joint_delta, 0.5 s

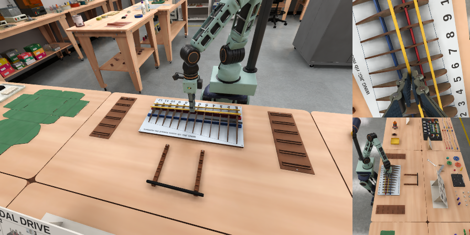R joints -28 21 -65 127 27 49 35, 343 -170 65, 0 3 -100, -100 1 0, 5. Torso joints 411. Base. Camera 990 -53 611, -70 -23 -68, -25 97 -7

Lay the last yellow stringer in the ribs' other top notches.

R536522534511532476465495
